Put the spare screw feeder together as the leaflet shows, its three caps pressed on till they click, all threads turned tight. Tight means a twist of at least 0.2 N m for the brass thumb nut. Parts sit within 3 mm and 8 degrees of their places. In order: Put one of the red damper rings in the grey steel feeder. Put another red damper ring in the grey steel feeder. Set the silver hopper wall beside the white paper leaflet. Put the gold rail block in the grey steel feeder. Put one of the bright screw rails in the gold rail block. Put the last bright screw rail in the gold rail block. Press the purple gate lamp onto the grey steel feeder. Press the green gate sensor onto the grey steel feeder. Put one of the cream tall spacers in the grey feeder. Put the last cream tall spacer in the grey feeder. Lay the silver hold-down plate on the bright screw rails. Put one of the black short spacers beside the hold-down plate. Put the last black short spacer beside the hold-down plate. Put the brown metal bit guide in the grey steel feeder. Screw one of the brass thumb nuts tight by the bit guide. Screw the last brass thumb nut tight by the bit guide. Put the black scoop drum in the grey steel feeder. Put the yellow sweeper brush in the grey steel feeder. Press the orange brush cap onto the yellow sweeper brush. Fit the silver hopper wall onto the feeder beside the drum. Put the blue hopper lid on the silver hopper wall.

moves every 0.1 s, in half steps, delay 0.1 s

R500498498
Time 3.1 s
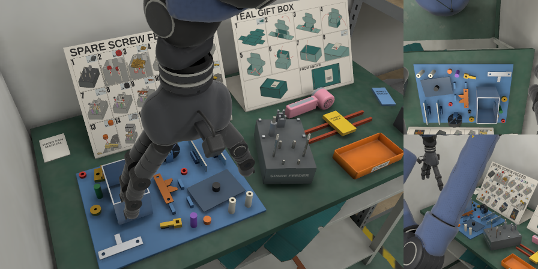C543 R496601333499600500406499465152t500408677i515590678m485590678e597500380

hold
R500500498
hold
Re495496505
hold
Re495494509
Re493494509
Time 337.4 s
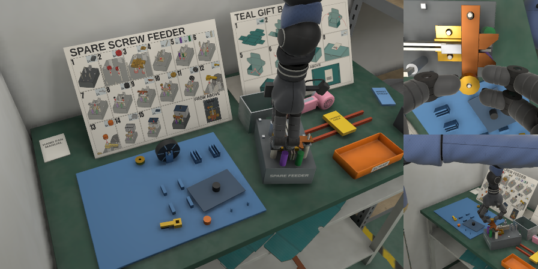C543 R546648406500600500507500400022t500477659i515521660m485521660e641517426

hold
Rt500501500i500498500m500497500
Rt500501500i500495500m500495500
Rt500500499i500495500m500495500
Rt500500499i500495500m500495500
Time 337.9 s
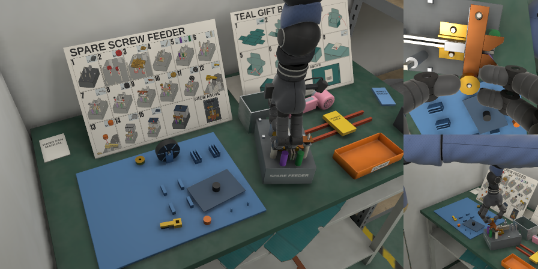C543 R546648406500600500508500400018t500477659i515517660m485517660e641517426

Rt500501500i500495500m500495500
Rt500501501i500495500m500500499
Ri500495500m500501499
Rt500501500i500495500
Rt500503499i500499499m500499499
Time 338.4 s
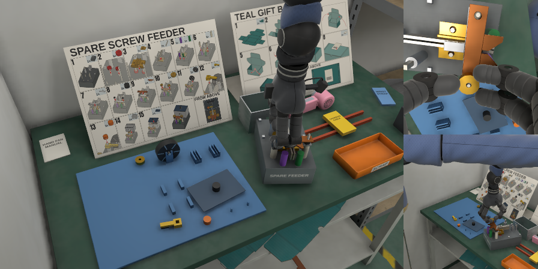C543 R546648406500600500508500400014t500477659i515511660m485516660e641517426

Rt500509497i500495497m500494498
Rt500514493i500491494m500490495
Rt500517491i500489493m500487494
Ri500490494
Rt500517491i500490495m500486493
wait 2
R499500496500502500500
R497500496502528500500
R496500499502562500500e500504500
R496500499500580500500
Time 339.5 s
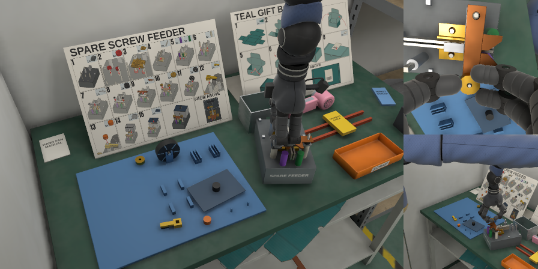C543 R546648406500600501493501400011t500479659i515507658m485517660e642517426

R494502499500586500500i500495498m500483491
R496502497500586500500i500497500m500482490e502512498
R494502497500584500500
R494502499500558500500i500502501m500480488
R494500499i500505503m500479488
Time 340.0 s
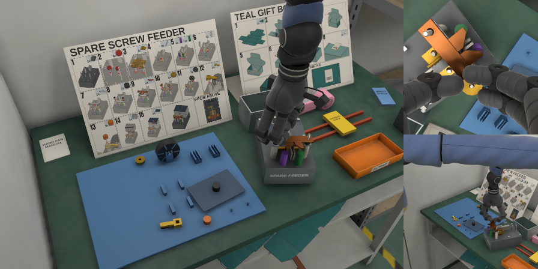C543 R546648406499600501426500432006t500481658i515499655m485519662e643520426

R494500499500506500500
hold
R494500499500506500500i500507504m500478487
R496500499500536500500
R496500499500574498500e500506500
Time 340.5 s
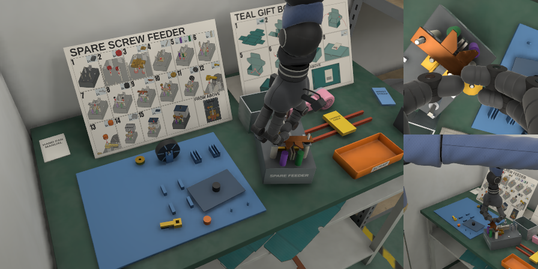C543 R546648406499600500421500439006t500481657i515499655m485519662e643520425

R497500496500574498500i500508505m500478486
R496500497500540500500
R496500497500514500500t500512494i500510507m500476485
hold
hold
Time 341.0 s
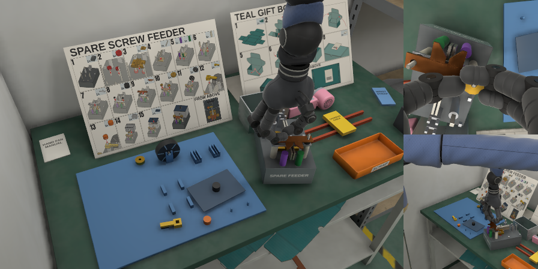C543 R546648406499600500403499474004t500482656i515498655m485520662e644521425

R496500497500544500500i500512507m500476484
R497500496500584500500e504508497
R497500496500596498500i500513508m500475483
R498500498500598498500m500476484
R498500500500588500500t500511494i500512508m500475483e506508497
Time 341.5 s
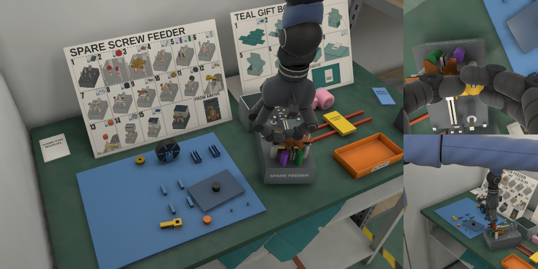C543 R546648406500600500405500531004t500483656i515498655m485521661e644523425

R498500502502550500500
hold
R498500502500506500500i500514509m500474482
hold
Rt500507496i500510506m500482490
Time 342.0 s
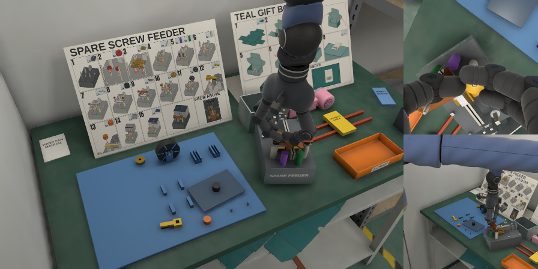C543 R546648406499600501418499558003t500483656i515497655m485521661e644523425

Rt500502499i500502501m500495498
Rt500499500i500501500m500501500
Rt500497500i500503500m500503500
Rt500496500i500505500m500504500
Rt500494501i500510502m500506500
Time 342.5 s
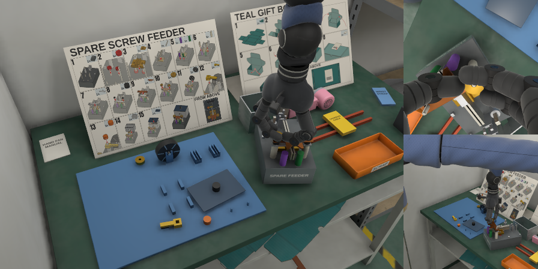C543 R546648406499600501419499558007t500480656i515497653m485523661e644523425

Rt500497501i500524505m500502499
Rt500499501i500528507m500498499
Rt500501501i500530508m500495499
Rt500501501i500529509m500494499
R499494508t500500501i500528509m500491498
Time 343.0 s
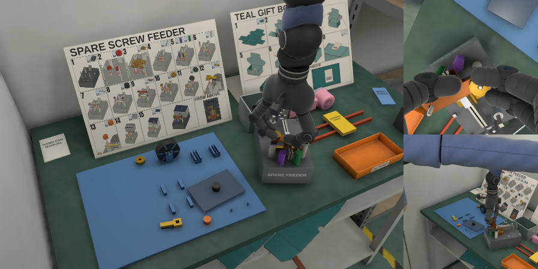C543 R546648405499600501418499558020t500478658i515513654m485529662e644523425

R501482506i500527509m500489497
R504468499i500507504m500490497
R501450496i500490499m500493497
R487442496500496500500i500485498m500499500
R456452500500482498500i500489498m500503501
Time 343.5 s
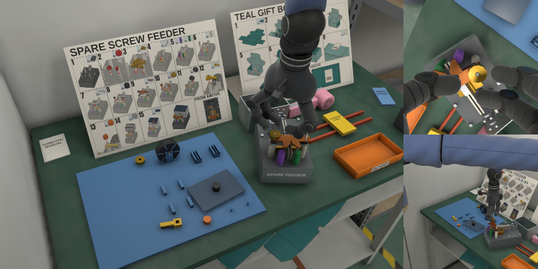C543 R545639406499600501418499558022t500477658i515526661m485517659e646519425

R430468503500468498500e432476517
R422482504498454498500m500503501e416464517
R424488508498446500500e421470513
R428490506500446500500m500501500e433484509
R432492503500446502500e432494505
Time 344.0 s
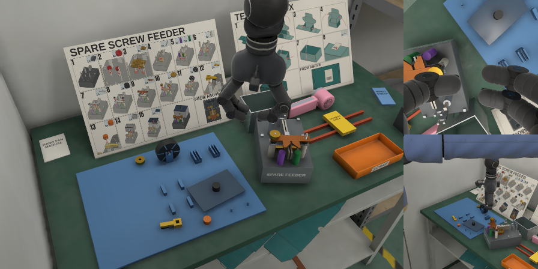C543 R525634408500600499402500518021t500478658i515521661m485521660e624512429

R432494503498444502500
R428496504498444502500
R426498504500446502500
R426496504500446502500e429492499
R428496504500446502500
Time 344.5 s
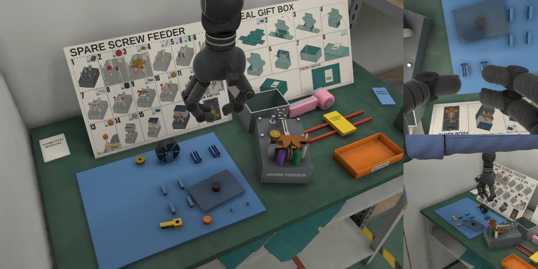C543 R505634410500600498406499465021t500478658i515521661m485521660e604510429

R428496506498444502500
R428494506498444502500
R430498503500446502500
R430500503501446504500e430490489
R428504504499446504500
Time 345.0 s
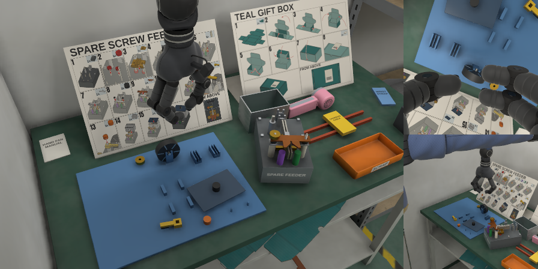C543 R485634412500600496438497422021t500478658i515521661m485521660e584508427

R428510504499446504500
R432518505501444504500
R436524505501444504500
R440536504501448504500
R444558502501458504500
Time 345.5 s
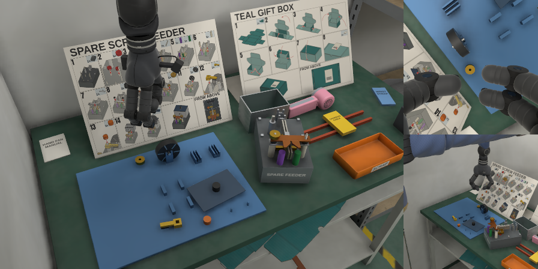C543 R466641414501600494486494401021t500478658i515521661m485521660e564509421

R452576500501470504500
R472586500500484502500
R490582499
R500572498
R503558496
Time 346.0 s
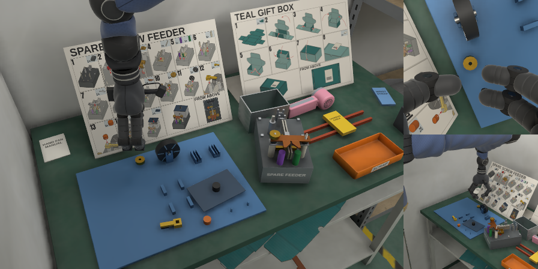C543 R459663415501600494501494400021t500478658i515521661m485521660e553523416

R503542496
R500526498
R499510496
R501502496
hold
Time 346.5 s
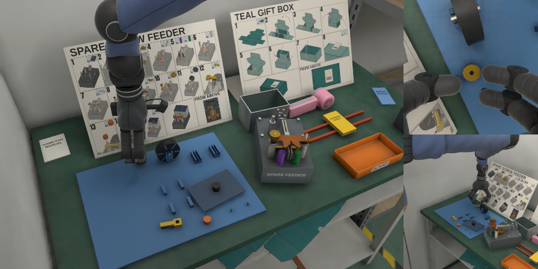C543 R459670415500600494500494400021t500478658i515521661m485521660e552528414

hold
hold
R499510496t500498500i500501499m500502500
R501522496t500497500i500503499m500503500
R501530496t500497500i500503500m500503500
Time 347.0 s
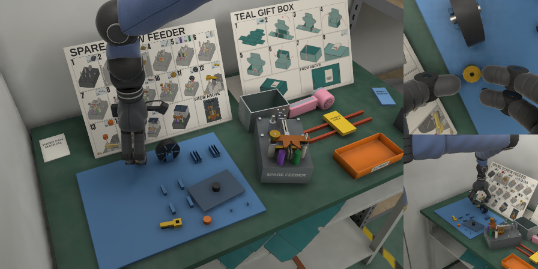C543 R459673414500600494500494400024t500476658i515522660m485522660e552530414

R500530498
R500526498
R500516498
hold
hold
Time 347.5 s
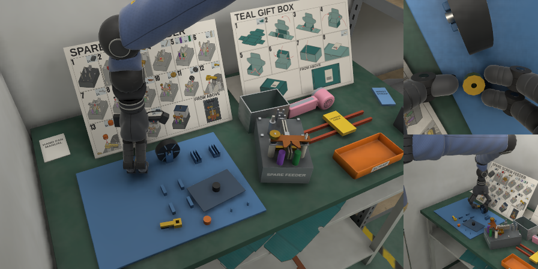C543 R459679415500600494500494400027t500474658i515524660m485524660e551534412

R502498498
hold
Rt500505500i500496500m500496500
Rt500506500i500495500m500495500
Ri500495500m500495500
Rt500503500i500495500m500495500
Rt500502500i500495500m500499500
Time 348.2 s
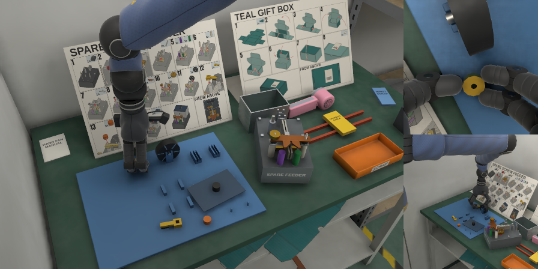C543 R459679415500600494500494400017t500480658i515519660m485520660e551534413

Rt500497500i500495500m500501500
Rt500499499i500499499m500498499
Rt500502499m500496499
Rt500503499m500497499
Rt500502500
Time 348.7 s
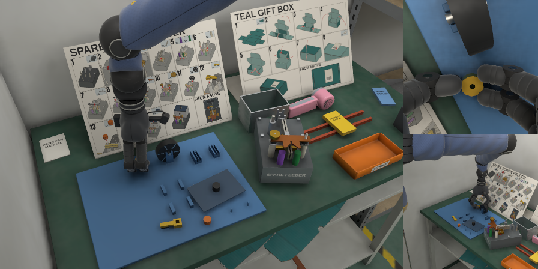C543 R459679415500600494500494400016t500479658i515517660m485518660e551534413

hold
Rt500502499i500499499
hold
R499494496t500503499i500498500m500497499
R499484496
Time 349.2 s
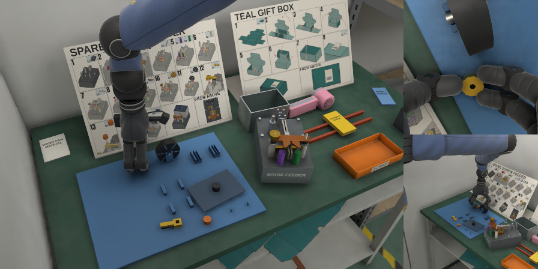C543 R459679415500600494500494400015t500480658i515516659m485518660e551534413

R500468498
R500450498e505472507
R499436496i500498499m500496499e507462509
R501422496500500500500t500503499e508454511
R502408498
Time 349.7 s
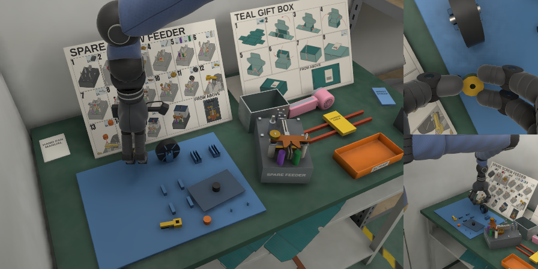C543 R459667414499600495500495400014t500480658i515516660m485517660e554524416

R508400497500488500500m500496498
R516400496500474500500t500504498i500497499
R530414496500460500500
R541434492502448500500m500495498
R552450493502442500500e534446514
